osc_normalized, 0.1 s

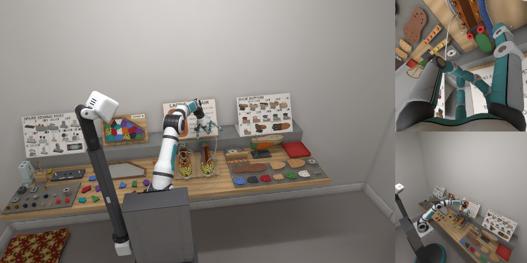R 697 -320 236, 6 -36 -93, 100 -1 7, 1, tips 0 -7 132, 89 -29 145, 6 5 132, -6 7 133, -89 -29 145. Base. Camera -838 -131 1203, 85 -6 -53, -10 -99 -5

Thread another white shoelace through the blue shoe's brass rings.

[0.044, 0.022, -0.127, -0.046, 0.106, 0.109, 1.00, 0.000, 0.000, 0.000, 0.000, 0.000, 0.000, 0.000, 0.000, 0.000, 0.000, 0.000, 0.000, 0.000, 0.000, 0.000, 0.000, 0.000, 0.000]
